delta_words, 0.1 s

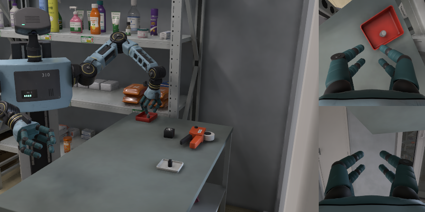R -352 442 988, 76 34 -56, 59 0 80, 33, tips 18 -25 131, 19 25 131, -19 25 131, -19 -25 131. L -42 534 1726, -18 95 25, 81 0 58, 32, tips 19 24 131, 19 -24 131, -19 -24 131, -19 24 131. Base. Camera 1436, 1 29 96, 100 -2 0

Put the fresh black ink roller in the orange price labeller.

R right 0 tipaway 0 open 1t500499500i500500500m500500500r500500500 L right 19 up 1 near 86 tipnear 6 cw 23 tipright 2 close 1i500500500m500500500r500500500 B500500500
